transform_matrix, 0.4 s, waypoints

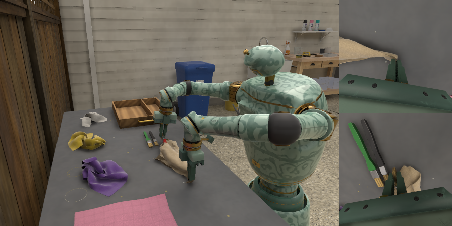R 549 -268 42, 14 1 -99, -99 10 -14, 7. L 559 116 41, 0 0 -100, 1 100 0, 2. Base. Camera 886 816 563, -31 -89 -33, -94 33 0
right matrix: -0.099 -0.985 0.140 0.549 -0.995 0.101 0.005 -0.268 -0.019 -0.139 -0.990 0.042; gripper: 0.007
left matrix: -1.000 0.009 0.001 0.559 0.009 1.000 0.000 0.116 -0.001 0.000 -1.000 0.041; gripper: 0.002
base: 0.000 0.000 0.000

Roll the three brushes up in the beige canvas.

right matrix: -0.108 -0.984 0.140 0.549 -0.994 0.108 -0.005 -0.271 -0.010 -0.139 -0.990 0.043; gripper: 0.004
left matrix: -1.000 0.011 0.001 0.559 0.011 1.000 0.005 0.117 0.000 0.005 -1.000 0.041; gripper: 0.003
